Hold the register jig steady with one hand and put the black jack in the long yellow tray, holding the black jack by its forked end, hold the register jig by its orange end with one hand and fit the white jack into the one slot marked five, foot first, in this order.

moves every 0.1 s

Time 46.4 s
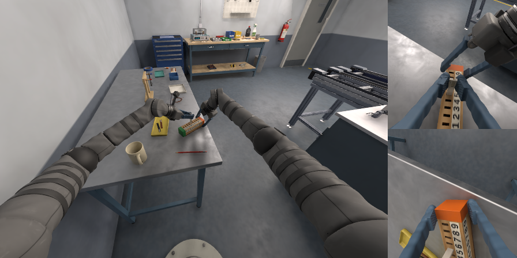C543 R513645420472589535557545431058e563585320 L498626410563557552564500423012e406598310

L500507500
L500507500
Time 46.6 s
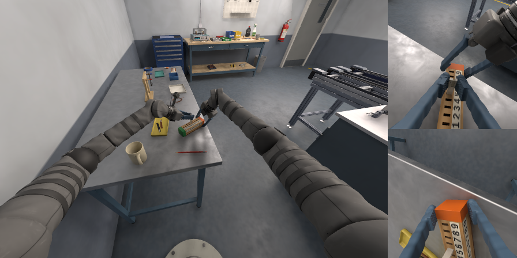C543 R513645420472589535557545431058e564585320 L498627410563557552564500423012e406599310

L500506500
L500506500
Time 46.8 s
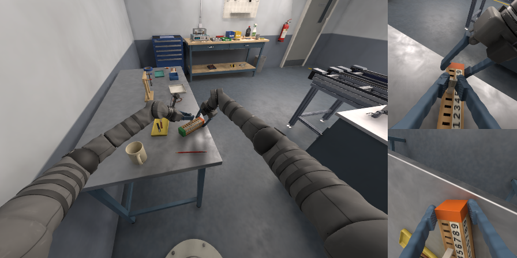C543 R513645420472589535557545431058e563585320 L498628410563557552564500423012e406600310

L500507500
L500508500
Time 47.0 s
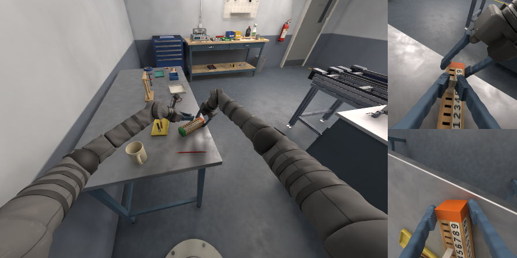C543 R513645420472589535557545431058e563585320 L498629410563557552564500423012e407600310

L500508500
L500506500
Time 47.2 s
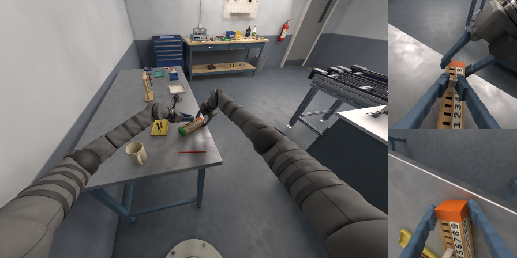C543 R513645420472589535557545431058e563585320 L498631410563557552564500423012e407601309

hold
hold
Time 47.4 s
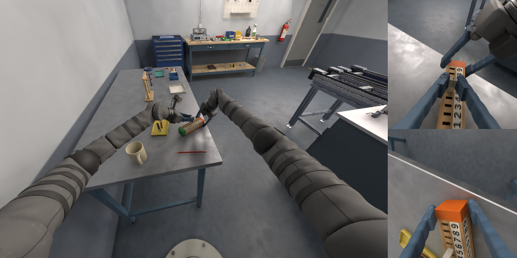C543 R513645420472590535557544431058e563585320 L498631410563557552564500423012e407601309

L500500500
hold
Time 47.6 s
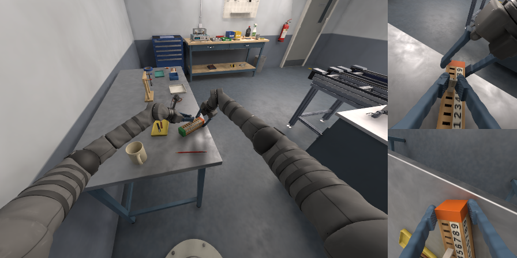C543 R513645420472590535557545431058e563585320 L498631410563557552564500423012e407601309

hold
hold
L500500501500500500520
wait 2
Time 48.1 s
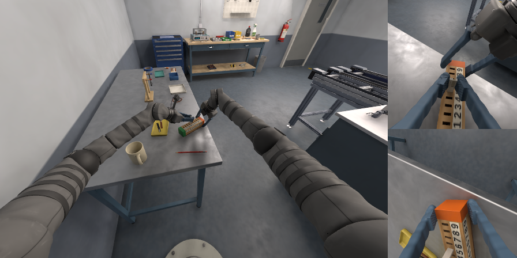C543 R513645420472589535557545431058e563585320 L498631410563557552564500423012e407601309

hold
hold
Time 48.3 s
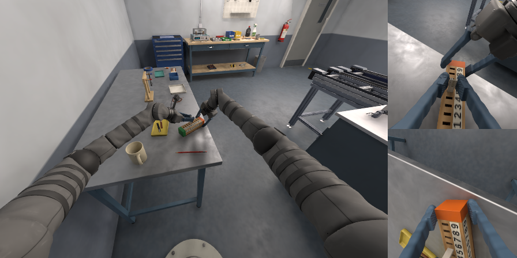C543 R513645420472589535557545431058e563585320 L498631410563557552564500423023e407600309

hold
R500503500500500500512 L500499500
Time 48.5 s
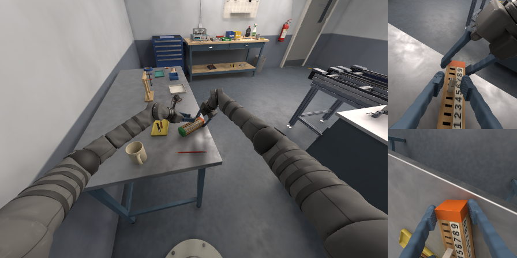C543 R513645420472589535557545431058e563585320 L498631410563557552564500423032e407600309

R500501500 L500495500
R500500500 L499487500
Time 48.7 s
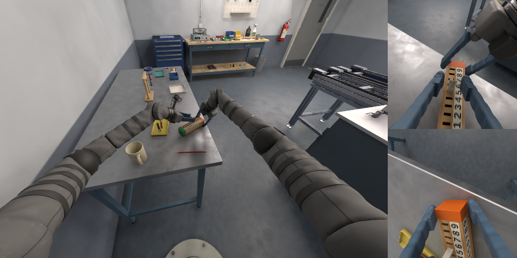C543 R513645420472590534557544431058e563585320 L498630410563557552564500423032e407600309

L499476499
R501497499 L497467497
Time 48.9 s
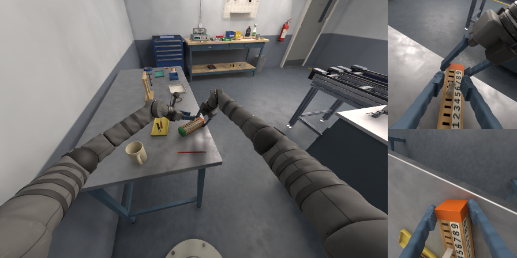C543 R513645420472590535557544431059e563585320 L498625410563557552564500423032e406599310

R503490496 L493461494
R507480493 L488459490
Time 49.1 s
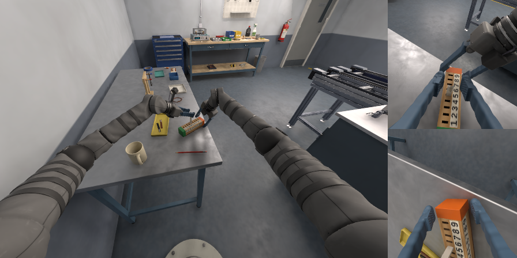C543 R514643419472590535557545431070e565585320 L496619408563557552564500423032e404596310

R510467488 L484458487
R513458484 L483462486
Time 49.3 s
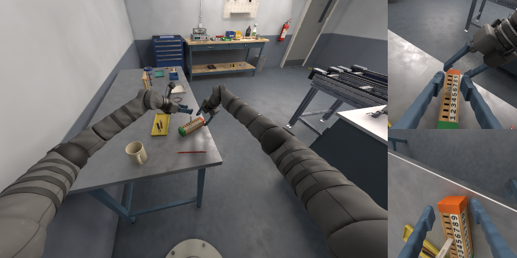C543 R515637417472589535557545431070e570585320 L494611406563557553564500423032e400592310

R515453482500500501500 L486470488
R515456482 L490480492
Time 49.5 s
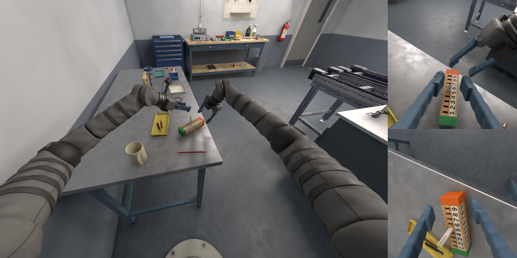C543 R518629414472589536557545431070e577583319 L491606404563557553564500423032e397590309

R512464486 L495490496
R507475490
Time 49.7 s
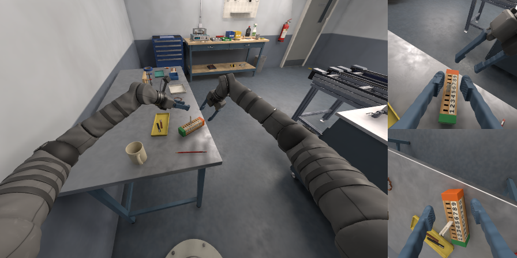C543 R520623411472589536556546431070e582581319 L490604403563557552564500423032e395588309

R504486495
hold
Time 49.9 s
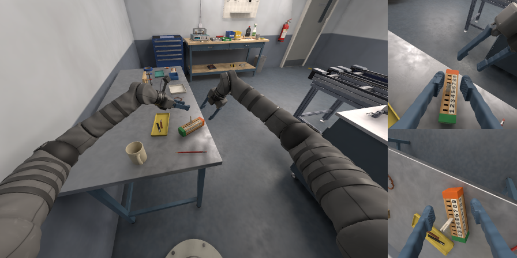C543 R521620410471589535557545431070e584579319 L490604403563557552564500423032e395588309

hold
R500500500 L500500500
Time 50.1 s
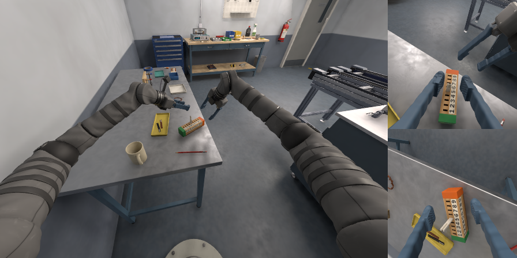C543 R521620410471589535557545431070e584579319 L490604403563557552564500423032e395588309

hold
hold
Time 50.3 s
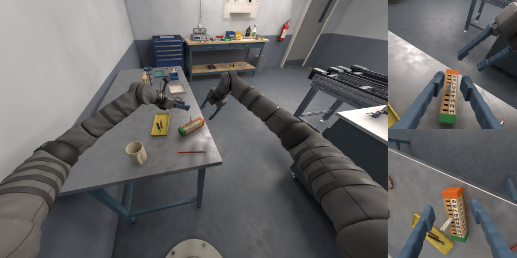C543 R521620410471589535557545431070e584579319 L490604403563557552564500423032e395588309

hold
hold
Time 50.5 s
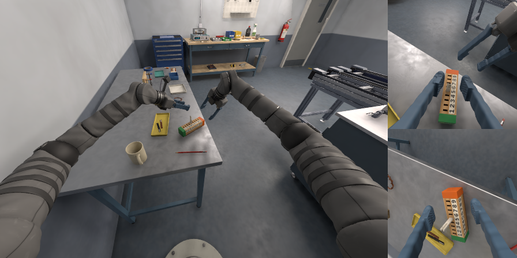C543 R521620410471589535557545431070e584579319 L490604403563557552564500423032e395588309

hold
hold
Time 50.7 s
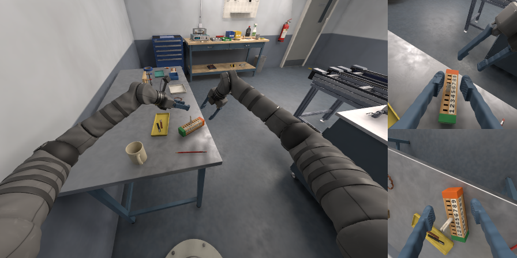C543 R521620410471589535557545431070e584579319 L490604403563557552564500423032e395588309

done
